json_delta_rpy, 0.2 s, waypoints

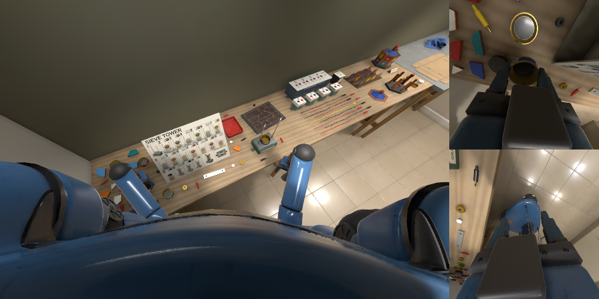R 380 -293 142, 0 0 -100, -43 -90 0, 69. L 288 429 92, 0 0 -100, 57 -82 0, 58. Base. Camera 95 1 883, 48 2 -87, 5 -100 0

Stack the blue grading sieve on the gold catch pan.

{"right": {"position": {"x": 0.5, "y": 1.4, "z": 0.3}, "rotation": {"roll": -0.1, "pitch": 0.0, "yaw": 0.0}}, "left": {"position": {"x": 0.4, "y": 1.5, "z": -0.8}, "rotation": {"roll": -0.1, "pitch": 0.0, "yaw": 0.0}, "grip": 0.51}, "base": {"forward": -4.3, "left": -35.7, "turn_left": 0.1}}
